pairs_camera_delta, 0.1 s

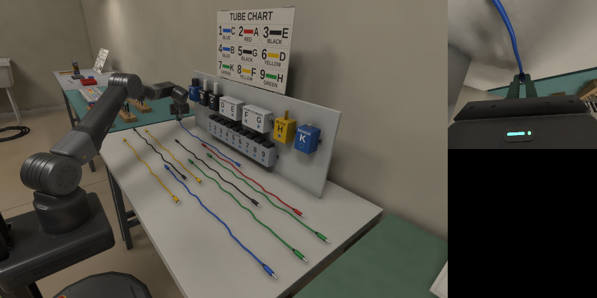R -278 -189 1528, -19 47 86, -95 12 -28, 11. Base. Camera 1422, 1 -89 -45

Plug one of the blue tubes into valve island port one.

position x=-14 y=-22 z=-41 rotation rx=-0.1 ry=+4.7 rz=+1.8 grip=-11 | base forward=+0 left=+0 turn_left=+0.0
